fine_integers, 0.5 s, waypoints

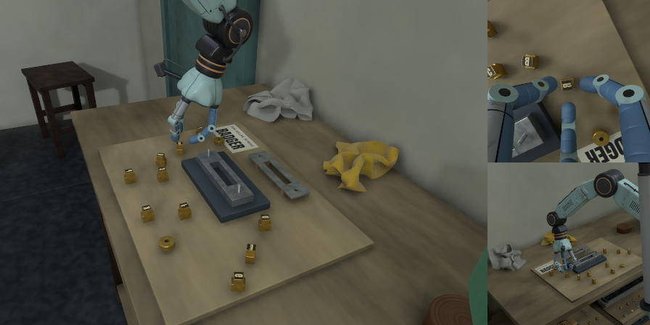R 413 304 61, -36 6 -93, 72 65 -24, 31, tips 0 -24 146, 20 12 147, -20 12 147. Base. Camera 298 -417 449, 29 79 -53, 95 -31 5
41342,30422,6062,-11661,-25160,1417,3084,0,-2351,14632,1992,1182,14691,-2048,1172,14659,0,0,0

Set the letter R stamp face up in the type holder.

40699,30670,6069,-23506,-17779,2544,3107,0,-2323,14619,1999,1193,14687,-2060,1172,14654,-7,-24,0
